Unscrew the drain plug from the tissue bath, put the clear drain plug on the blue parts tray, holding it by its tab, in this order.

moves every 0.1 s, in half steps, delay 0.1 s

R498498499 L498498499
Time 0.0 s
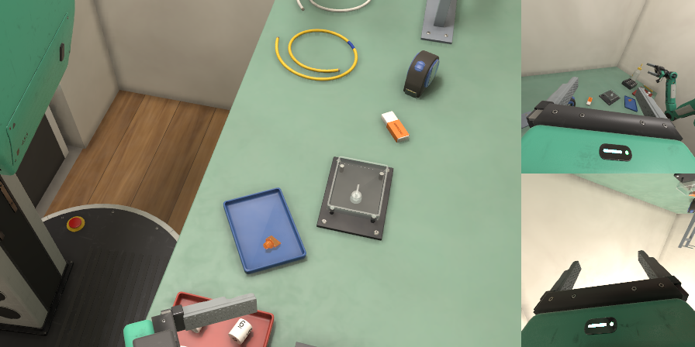C553 R502637304595507531468531590110e396706302 L527622477541506409411482458110e437682537

R503502512502500508500
R511508532507500519500
R515514544510502526500 L498498501
R516516548507504533500
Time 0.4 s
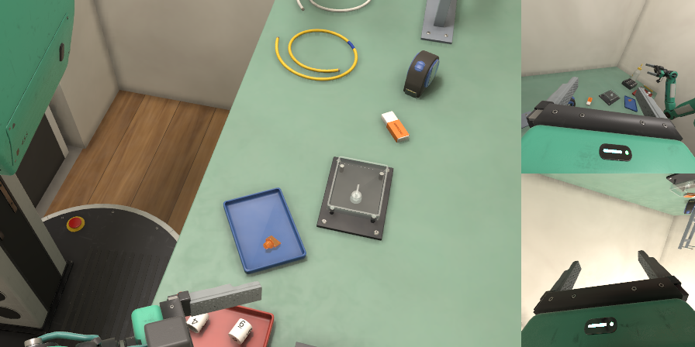C553 R505639310593518531466522591110e400705300 L527622477541506409411482458110e437682537

R515514544506506536500
R512514540505506538500
R512516540505506538500e577468470
R511516538503506539500e581466477
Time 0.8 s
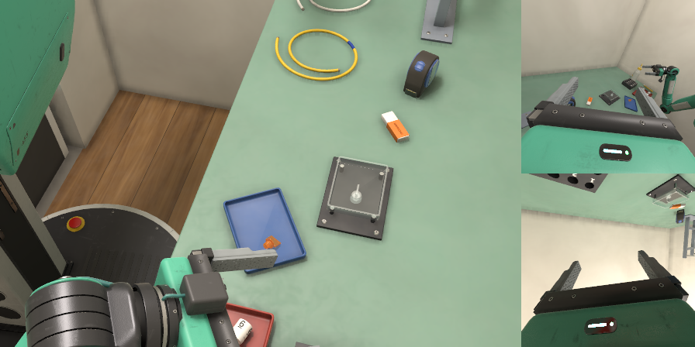C553 R508642320586542528466509594110e415699292 L527622477541506409411482458110e437682537

R508514537502508537500e581462477
R508514537500508537500e572448461
R508514537500508537500e564432446
R508512537502510537494e562426449
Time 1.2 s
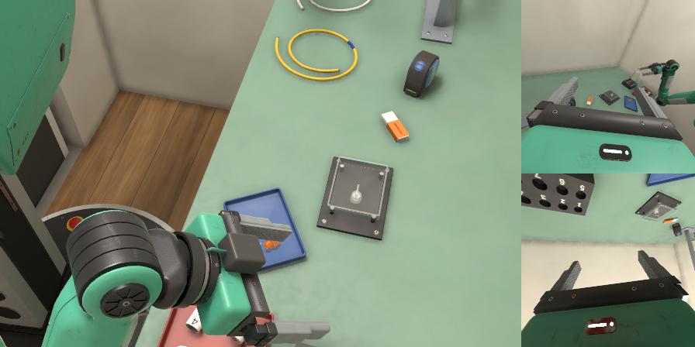C553 R510646328573564523471499596110e429689285 L527622477541506409411482459110e437682537

R499500498500500500500
R501508502
hold
L499498498
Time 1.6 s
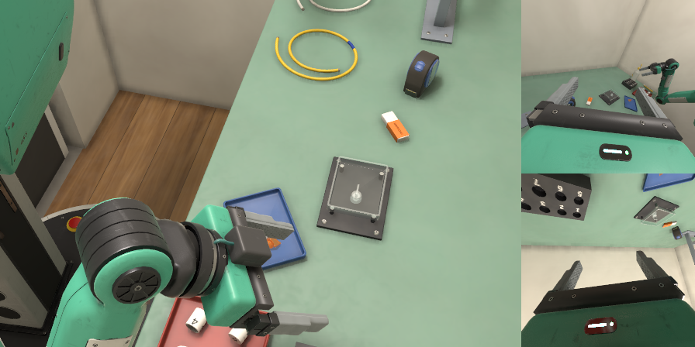C553 R510646328573564523471499596104e430689285 L527622477541506409411482458110e437682537

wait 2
R499492498e498494501 L499492498e502492499
R499478498e498480501 L499478498e502480499
R498460501e500464500 L498462499e500464500
R498450501e504456499 L498450501e502454501
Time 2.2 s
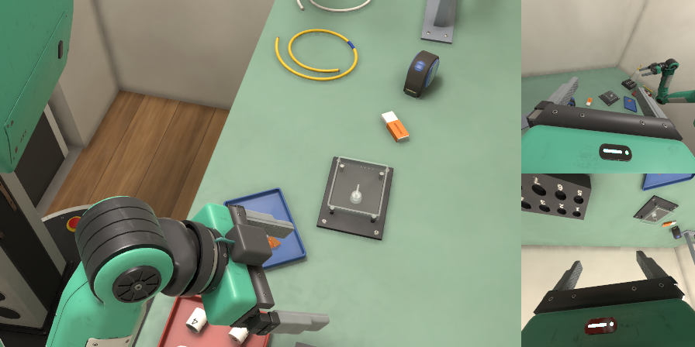C553 R510643328573564523471499596104e430684285 L527619477541506409411482458110e437677537

R498444499e510452497 L496444499e505450505
R496452499e504456499 L496450499e503454503
R498456499e500458500 L498454499e502456501
R498458499e500460500 L498456499e502460499
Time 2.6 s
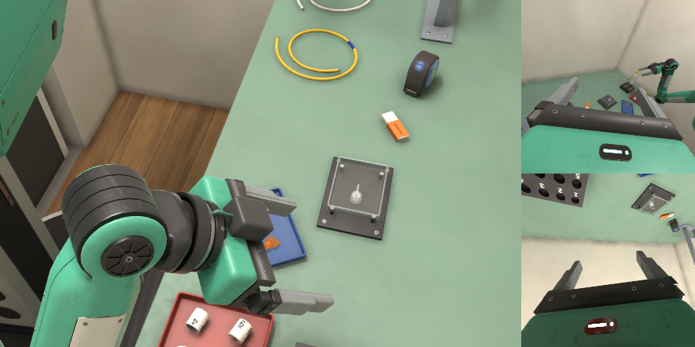C553 R510632328573564523471499596104e431674285 L527608477541506409411482459110e437667538

R498458499e501460502 L498458499e502460499
R498464501e495464504 L498466499e497464497
R498478501e487474504 L498478499e494474493
hold
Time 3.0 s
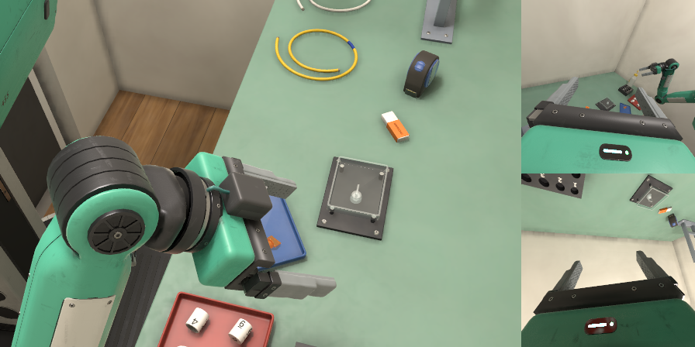C553 R510624328573564523471499596104e430666285 L527600477541506409411482458110e437659537

hold
hold
hold
hold
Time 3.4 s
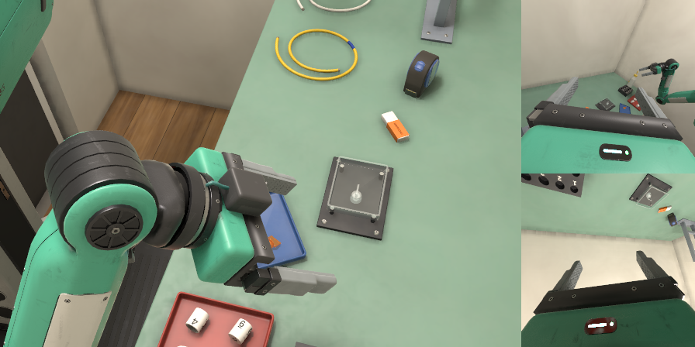C553 R510624328573564523471499596104e429666285 L527600477541506409411482458110e437659537

R504510520506506507500e509488489
R513524540513514515500e519476480
R519532551514518521500e532468482 L498498501
R518534555513520525500e545466489
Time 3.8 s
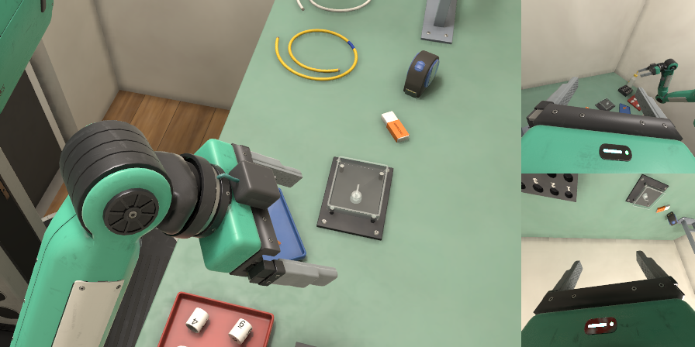C553 R513628334570568522478492597104e433662282 L527599477541506409411482458110e437659537

R515534554512522526500e553466497
R515536554512522526495e555468503
R515536554512522526500e555470509
R517538553512524526481e554470516
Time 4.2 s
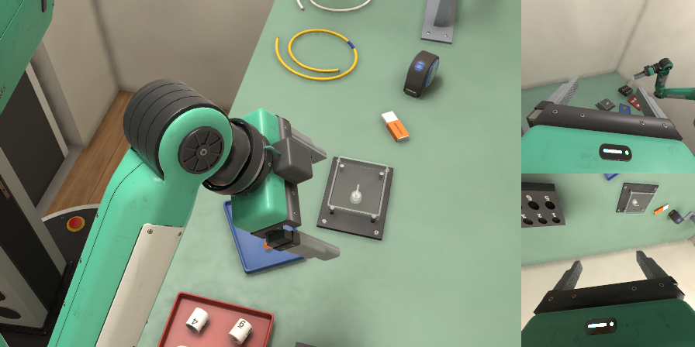C553 R517636346558579518497480598099e445655283 L527600477541506409411482458110e437659537

R518540557512526521500e547476518
R522542562515528516481e541480521
R524542564517530510500e535486521
R526546561517530508484e530502533
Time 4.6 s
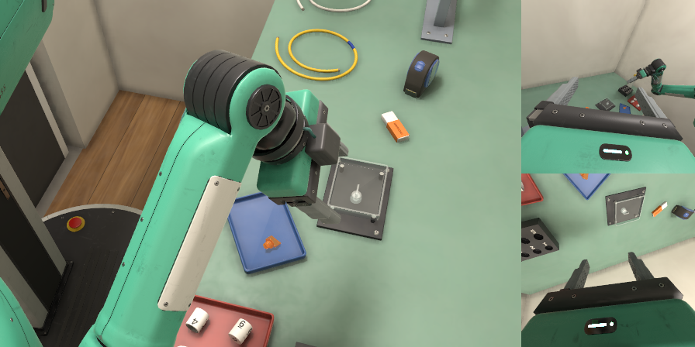C553 R522646359549586515521472594066e455650287 L527600477541506409411482458110e437659537

R523546558514530513500e534502538
R519544553511528518490e540484532
R516540543507524523500e545470527
R512538536504522528492e545474533
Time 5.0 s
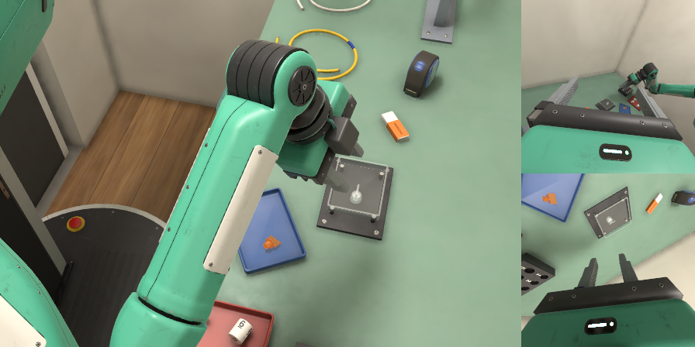C553 R528656372542590512545468583040e463648294 L527600477541506409411482458110e437659537

R509536531500522529500e543474535
R509536531498520530497e540476538
R510536528498520530500e540472538
R509538524498522528500e534478540
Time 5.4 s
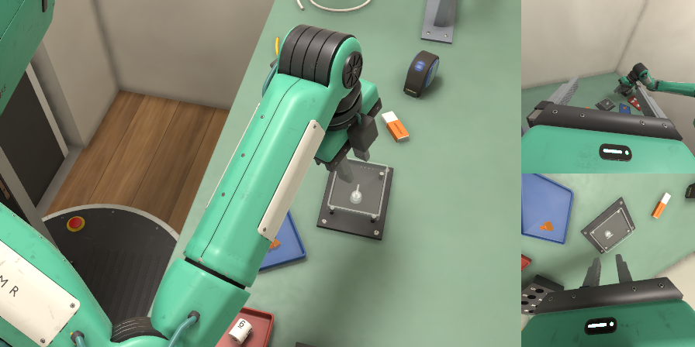C553 R531665380522597506564481574029e473642303 L527600477541506409411482458110e437659537

R508538521494522524500e530482539
R507540519496520522500e527482536
R508536512497518518500e517492531
R506532507498520513500e508504529
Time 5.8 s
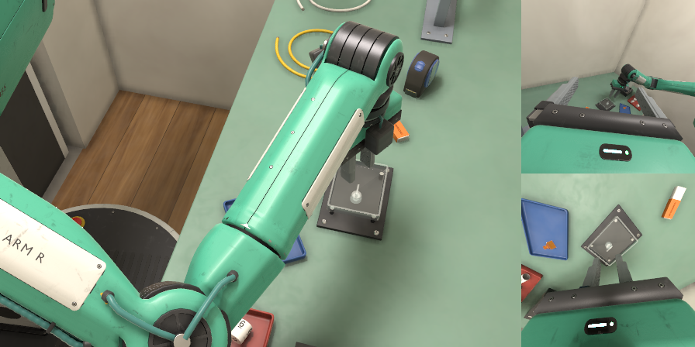C553 R533674384504600501577496563029e478639310 L527600477541506409411482458110e437659537

R503518503500542506500e502512520
R500504500500564500500e504498505
R498498499500574500500
R497496497500574500500
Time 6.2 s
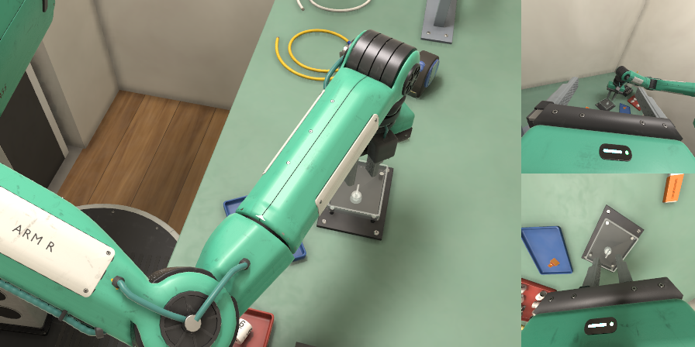C553 R534678385500600499595500531029e478640313 L527599477541506409411482458110e437659537

R498500499500576500500
R499498498500570500500
R498498499500544500500
hold
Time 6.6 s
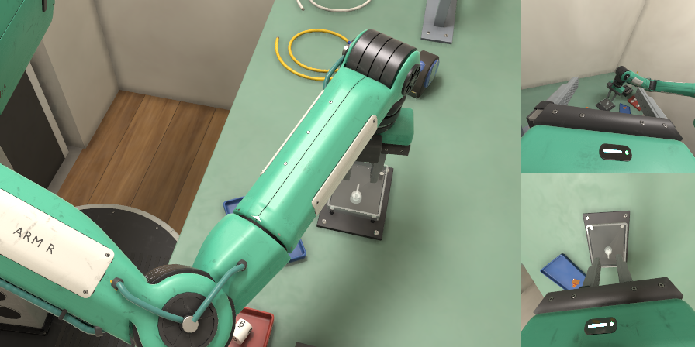C553 R534677385500600499598500478029e477644315 L527600477541506409411482459110e437659537

hold
hold
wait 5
R497496497
hold
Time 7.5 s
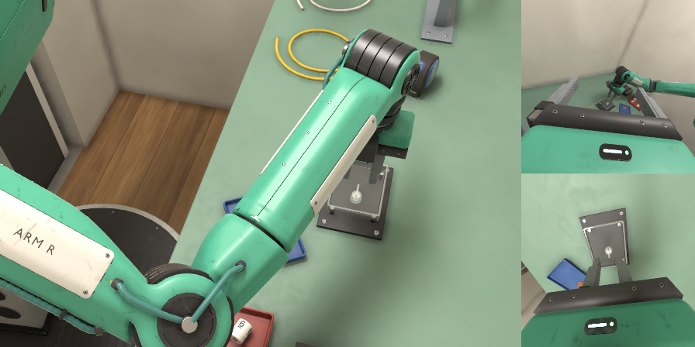C553 R534677385500600499597500476029e477644315 L527600477541506409411482459110e437659537

hold
hold
R497510497
R497524497500498500500
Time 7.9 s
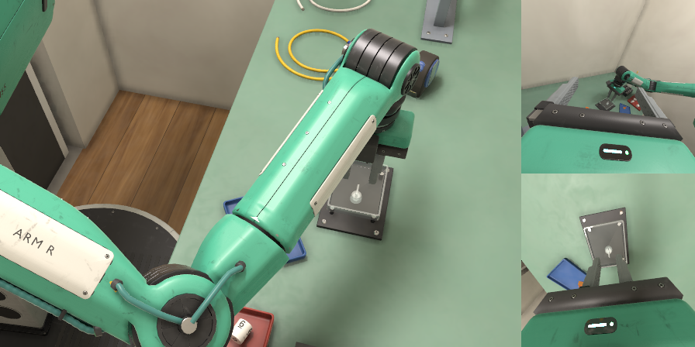C553 R534678385500600499597500476029e476644315 L527600477541506409411482459110e437659537

R497530497500496500500
R499528496
R499526496
R497522497
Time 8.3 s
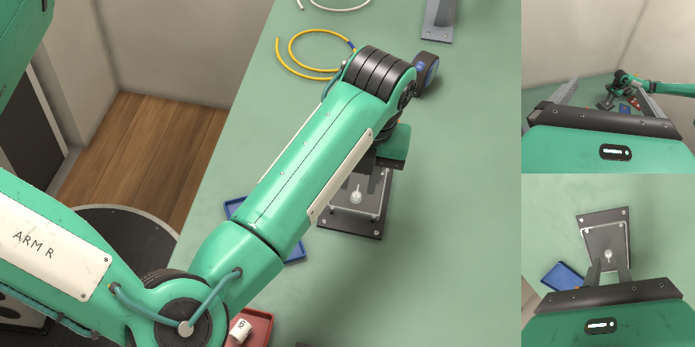C553 R534685384500600499597500477029e475646315 L527600477541506409411482458110e437659537

R498516499
R498510499
R498504499
hold
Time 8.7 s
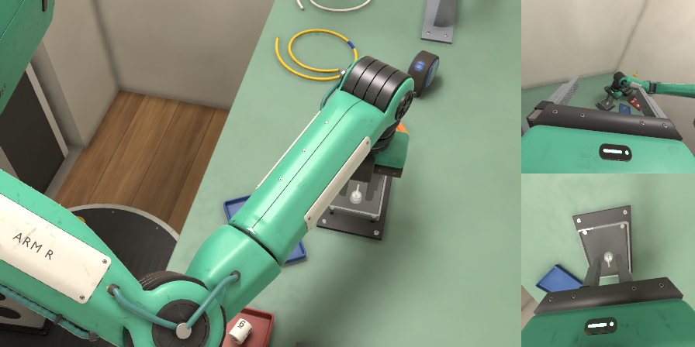C553 R534688384500600499597500477029e474647315 L527600477541506409411482458110e437659537

hold
R498498499500500500471
hold
hold
hold
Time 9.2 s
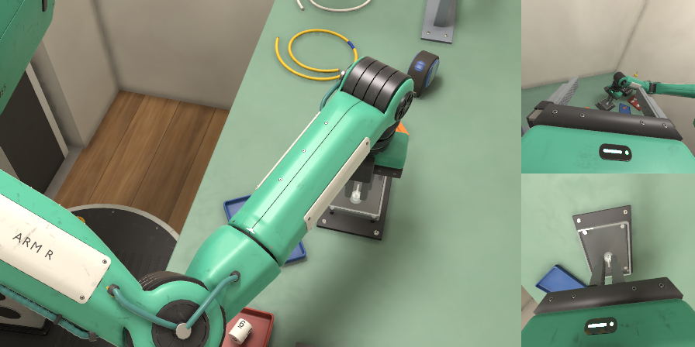C553 R534688384500600499597500477002e474647315 L527600477541506409411482458110e437659537

hold
hold
R498498499502454499500
R498498499502410499500
R496498499502394499500
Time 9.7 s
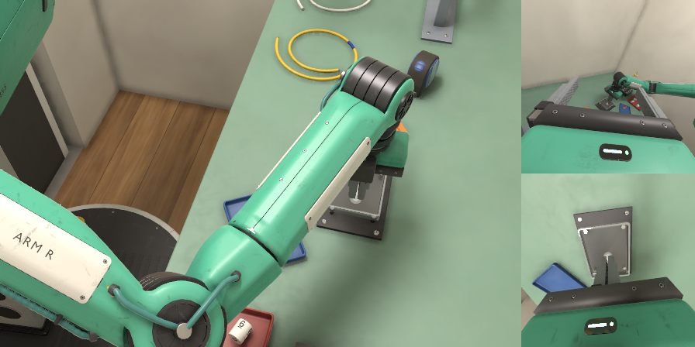C553 R534688384500600499600500501002e476644313 L527600477541506409411482459110e437659537

R496498499500394500500
R496498499500394500500
R496498499500394500500
R496498499500394500500
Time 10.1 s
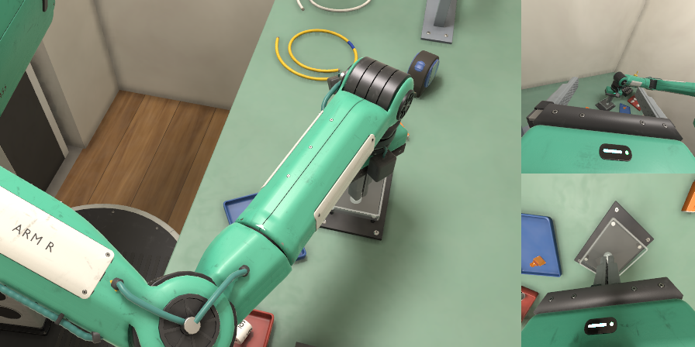C553 R534688384500600500569500573002e478638310 L527600477541506409411482458110e437659537

R496498499500394500500
R496498499500394500500
R495498497500394500500
R495498497500394500500
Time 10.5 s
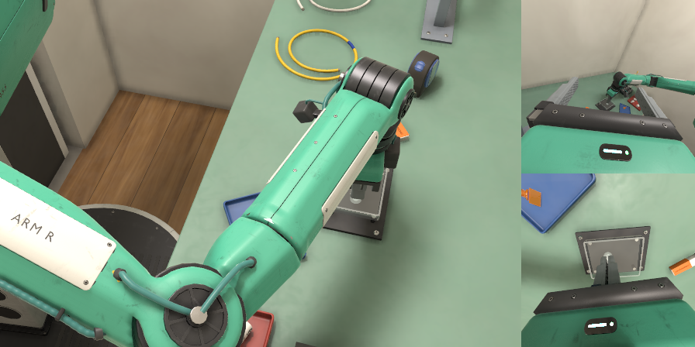C553 R534688385500600500495500600002e481632308 L527600477541506409411482458110e436659537

R495498497500394500500
R495498497500394500500
R495498497500392500500
R495498495500394500500
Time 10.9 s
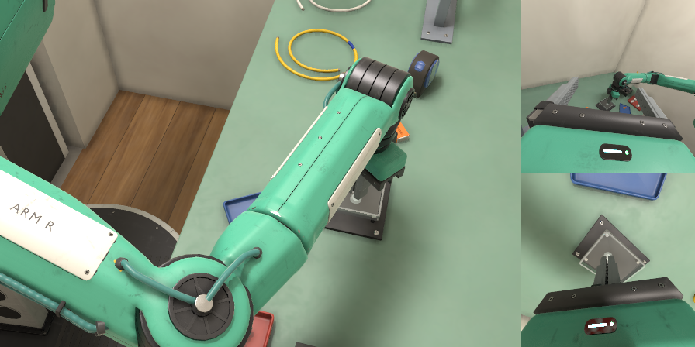C553 R534688385500600500424500565002e483626307 L527600477541506409411482458110e437659537

R495498495500396500500
R496496495500394500500
R496496495500392500500
R496496495499392498500
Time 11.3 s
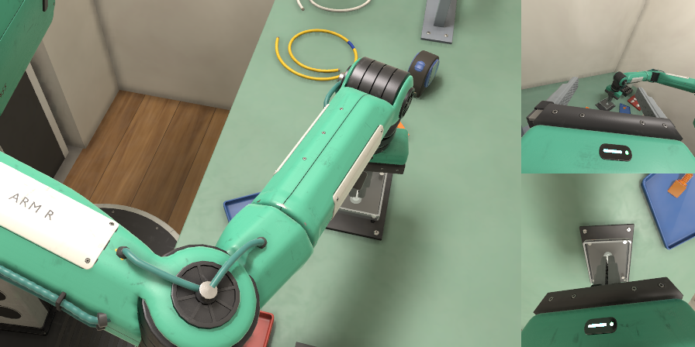C553 R534688385500600500400500491002e484622306 L527600477541506409411482458110e437659537

R496496495499394498500
R499496496500394500500
R499496496498394499500
R499496496499394498500
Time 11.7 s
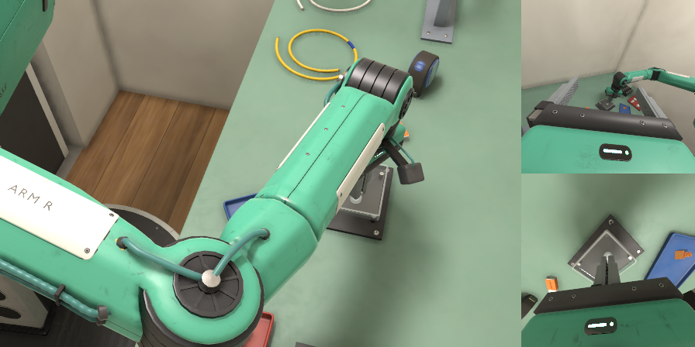C553 R534688385499600501438500421002e485618306 L527599477541506409411482459110e437659537

R499496496499394498500
R499496496499394498500
R499496496499396498500
R499496498499394498500
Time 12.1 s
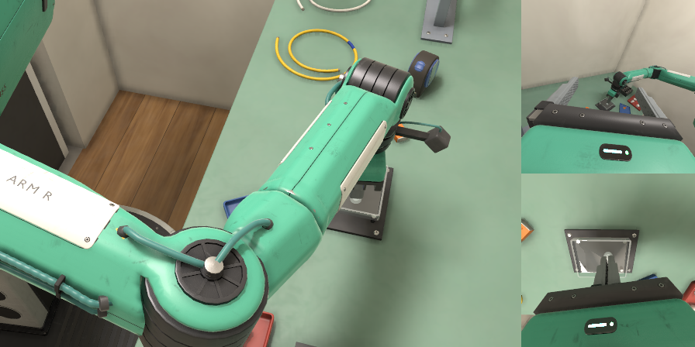C553 R534688385499600500515500401002e486615306 L527600477541506409411482458110e437659537

R499496498499402498500 L497498497
R499496498499440498500
R499496498501478498500
hold
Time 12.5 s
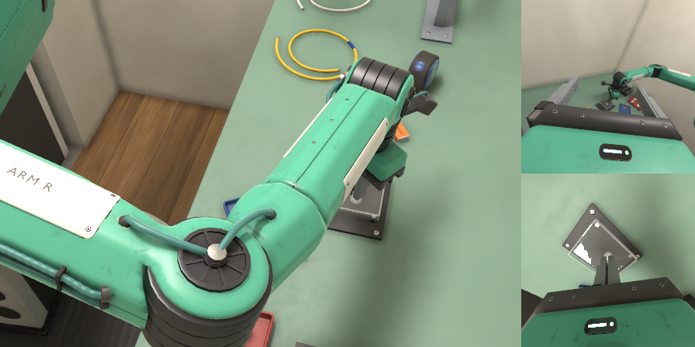C553 R534688384499600499566500425002e487613307 L527600477541506409411482458110e437659537

hold
R499496498501502498527
hold
R498498499
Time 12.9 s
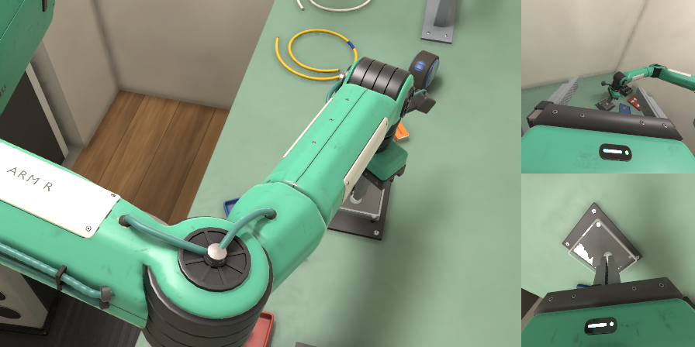C553 R534687384499600499566500425023e487613306 L527600477541506409411482458110e437659537

hold
R498500501500506500500
R498498499500542500500
R498498499500582500500
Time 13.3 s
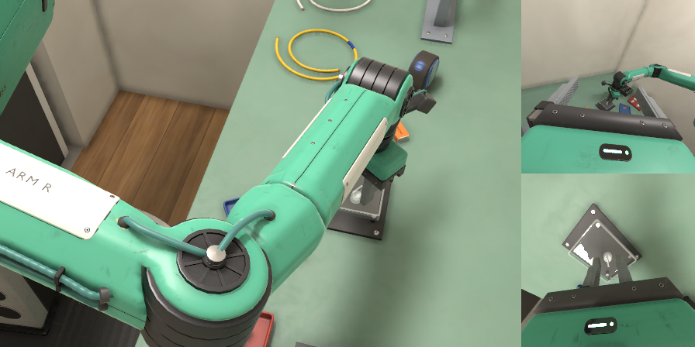C553 R534687385500600499561500421029e486613306 L527600477541506409411482459110e437659537

R498498499500600500500
R498498499500602500500
R498498499502602499500
R498498499502602499500
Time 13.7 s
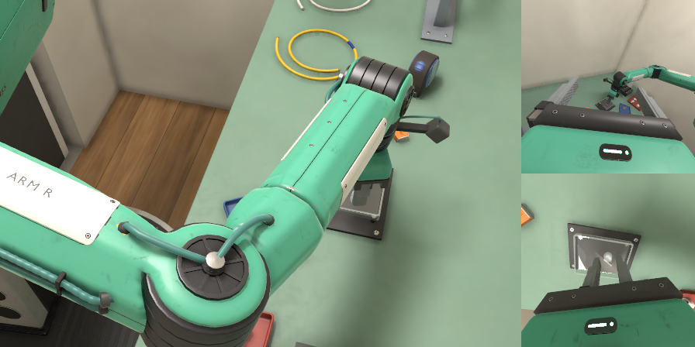C553 R534687384500600499491499400029e486616306 L527600477541506409411482459110e437659537

R498500499501604502500
R498500499501604502500
R498498499500602500500
R498498499500602500500e495522504
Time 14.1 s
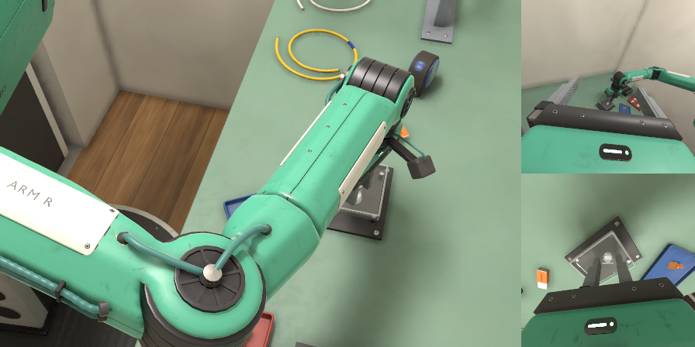C553 R534687385499600500422499437029e485619306 L527600477541506409411482459110e437659537

R498498499500602500500
R498498499500602500500
R498498499500602500500
R499498498500602500500
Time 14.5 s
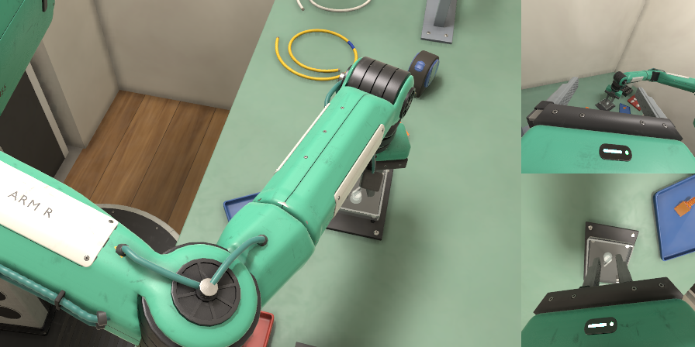C553 R534687385499600500402499519029e483624306 L527600477541506409411482459110e437659537

R498500499500602500500
R498500499500596500500
R498498499499560498500
hold
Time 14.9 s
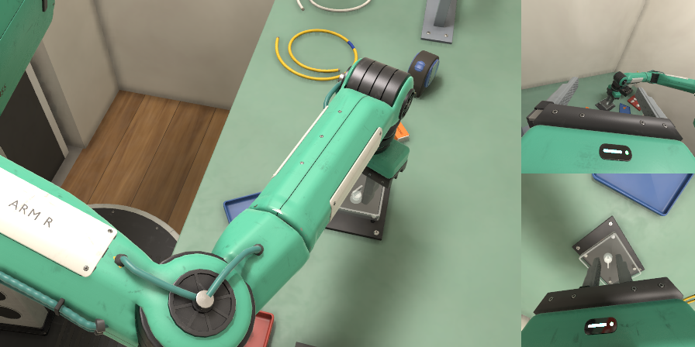C553 R534687384500600500432500573029e482627307 L527600477541506409411482459110e437659537

R498498499500502500500
hold
R498498499500500500471
hold
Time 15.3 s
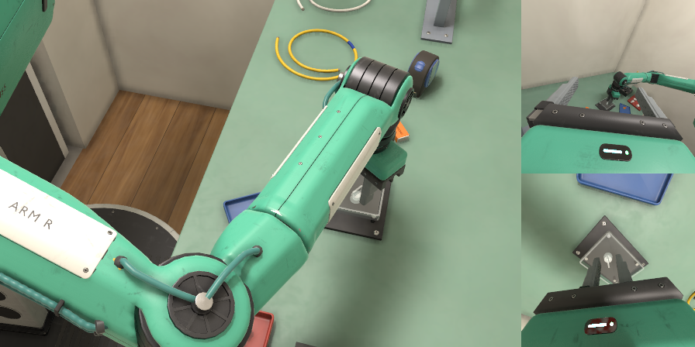C553 R534687385500600500434500575029e482627307 L527600477541506409411482458110e437659537

hold
hold
R498498499502492499500
R498498499502454499500
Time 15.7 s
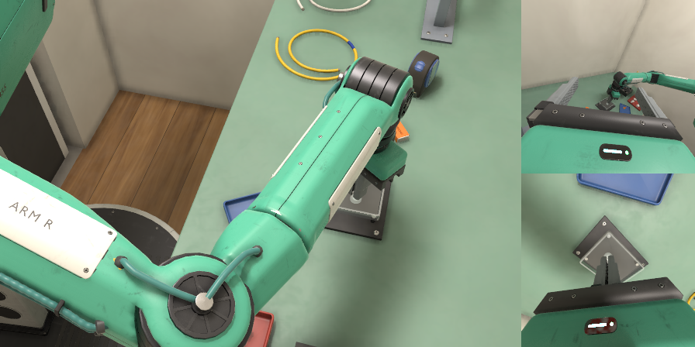C553 R534687384500600500434500575002e482627307 L527600477541506409411482459110e437659537

R498498499499414498500
R498498499499396498500
R498498499500392500500
R498498499500394500500
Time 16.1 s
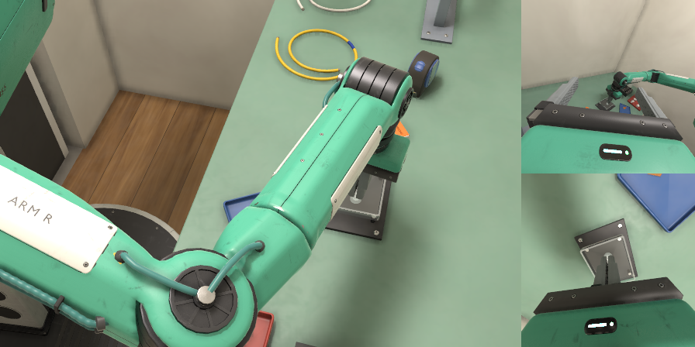C553 R534687384500600500402500520002e484623306 L527600477541506409411482458110e437659537

R498498499500394500500
R498498499500394500500
R496498499500392500500
R496498499499392498500
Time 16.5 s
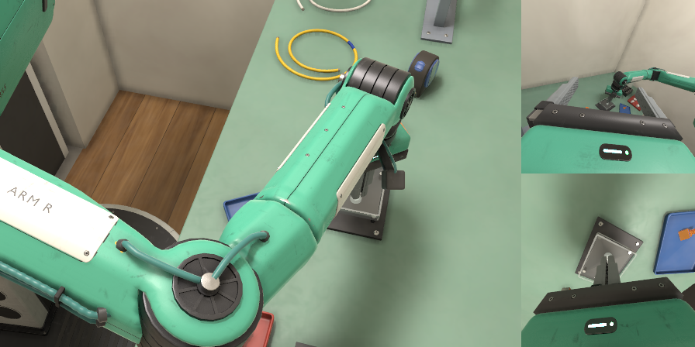C553 R534687384499600501418500443002e485619306 L527600477541506409411482458110e437659537

R496498499499394498500
R496498499499394498500
R496498499499394498500
R495498497499392498500
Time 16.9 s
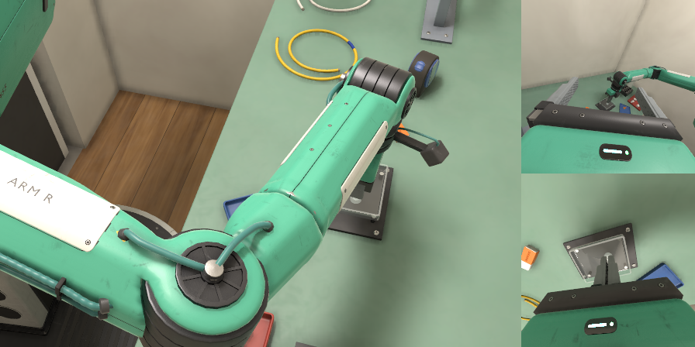C553 R534687385499600500486500401002e486615306 L527600477541506409411482458110e436659537

R495498497499392498500
R495498497499394498500
R495498497499402498500
R497498497499438498500
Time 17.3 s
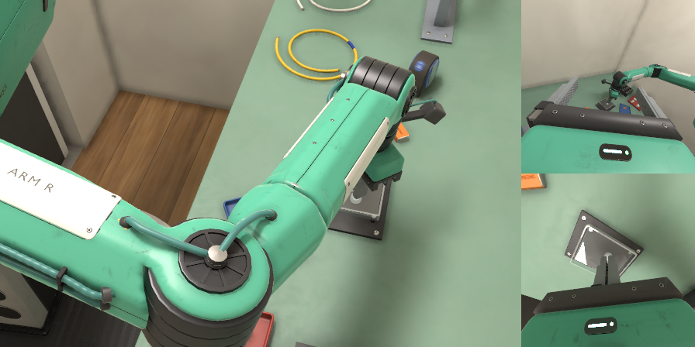C553 R534687385499600500562500421002e487612307 L527600477541506409411482458110e436659537

R497498497499478498500
hold
hold
R497498497502502499527
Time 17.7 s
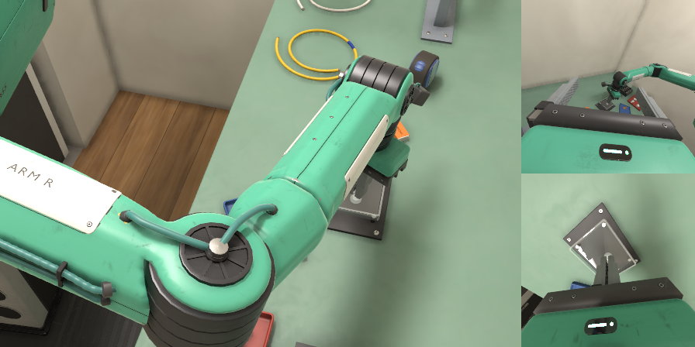C553 R534687385500600499576500434002e487612307 L527600477541506409411482459110e437659537

hold
hold
hold
R498498499500524500500
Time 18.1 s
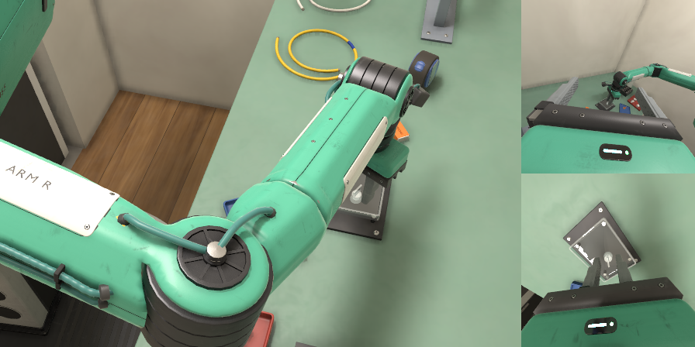C553 R534687384500600500575500434029e487612306 L527600477541506409411482459110e437659537

R498498499500570500500
R498498499500600500500
R498498499500608500500
R498498499500608500500
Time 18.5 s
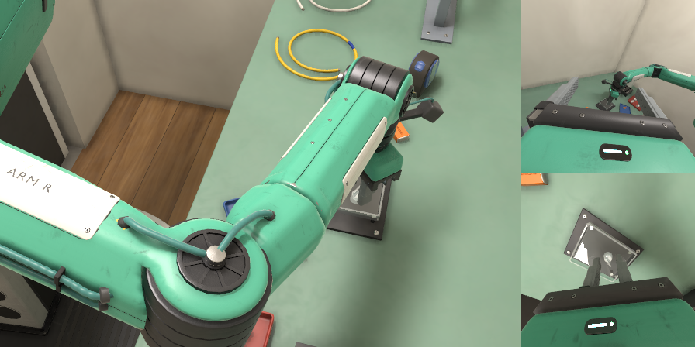C553 R534687385500600500529500404029e486614306 L527600477541506409411482458110e437659537

R498498499501610502500
R499498498502610499500e494524500
R499500498502608499500
R498500499500608500500
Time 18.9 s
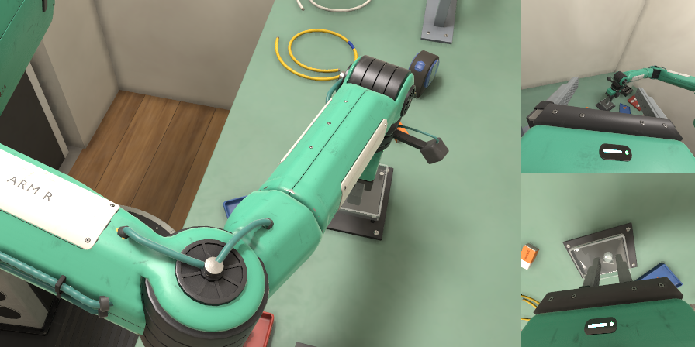C553 R534687385500600500449500414029e485619306 L527600477541506409411482459110e437659537

R498498499500608500500
R496498499500608500500
R498498499500608500500
R498498499502608499500
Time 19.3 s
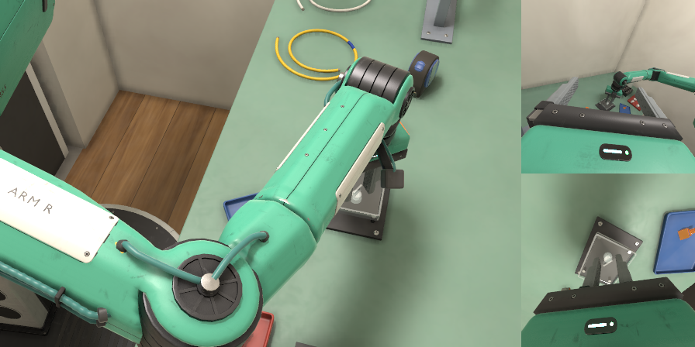C553 R534687385500600500402500480029e484622306 L527600477541506409411482459110e437659537

R498500499502610499500
R499498498500610500500
R498498499501608502500
R498498499500610500500
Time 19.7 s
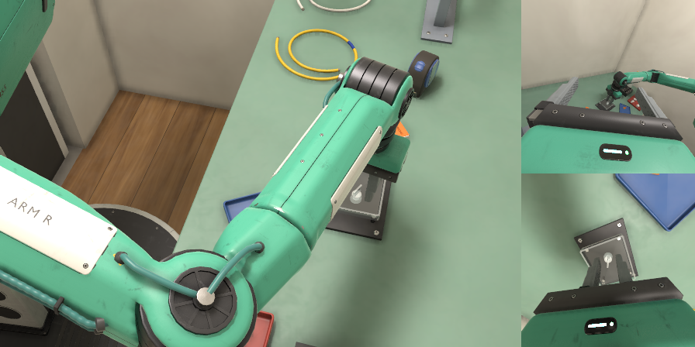C553 R534687385500600500420500560029e482626307 L527600477541506409411482459110e437659537

R498498499500610500500
R498500499500608500500
R498498499500608500500
R498500499500608500500
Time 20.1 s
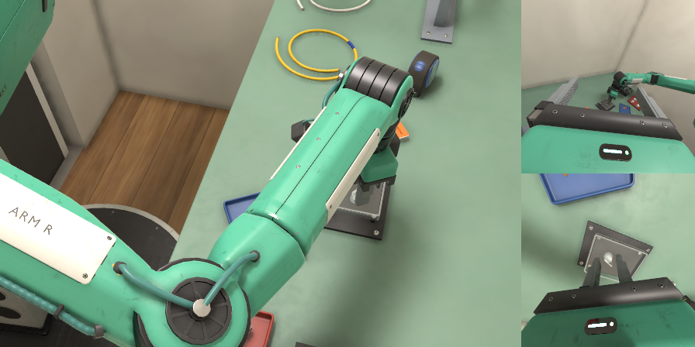C553 R534687385500600500501500600029e481631307 L527600477541506409411482459110e437659537

R498498499500608500500e489532512
R498498499500610500500
R498498499500608500500
R498498499500610500500
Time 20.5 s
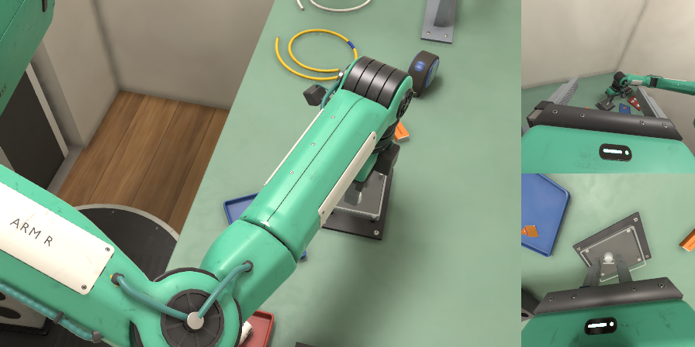C553 R534687385500600500567500574029e478638309 L527600477541506409411482459110e437659537

R498500499500610500500
R499500498500608500500
R498500499500608500500
R498498499500584500500
